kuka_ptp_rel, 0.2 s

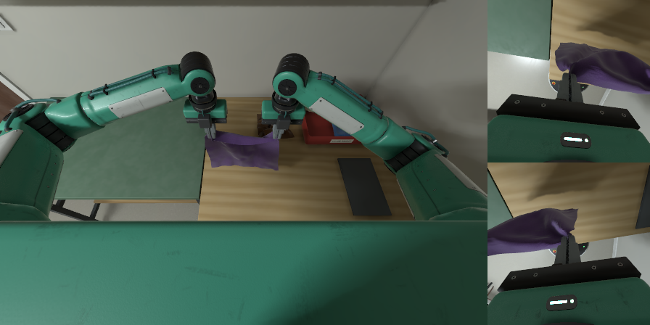R joints 55 28 -57 114 65 -113 72, 502 -106 332, 1 0 -100, -1 -100 0, 2. L joints 68 33 -73 113 75 -101 75, 504 102 332, -1 0 -100, -1 -100 0, 2. Torso joints 820. Base. Head 0 60. Camera 123 0 814, 50 0 -87, 0 -100 0

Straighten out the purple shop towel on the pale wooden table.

R: PTP_REL {A1 1.19, A2 1.04, A3 -1.45, A4 0.09, A5 1.10, A6 1.36, A7 0.36}
R: GRIP(0.7)
L: PTP_REL {A1 -0.02, A2 0.26, A3 0.05, A4 0.06, A5 0.04, A6 0.03, A7 -0.19}
L: GRIP(0.3)
